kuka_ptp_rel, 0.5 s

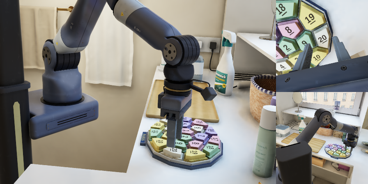R joints 96 51 61 0 68 -25, 3 -563 63, 0 -1 -100, -94 -33 0, 45. Torso joints 480. Base. Camera -629 -1000 414, 71 64 -29, 68 -74 4

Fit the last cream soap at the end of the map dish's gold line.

PTP_REL {A1 -2.06, A2 -9.22, A3 4.71, A4 0.14, A5 4.36, A6 -15.86}
GRIP(110.0)
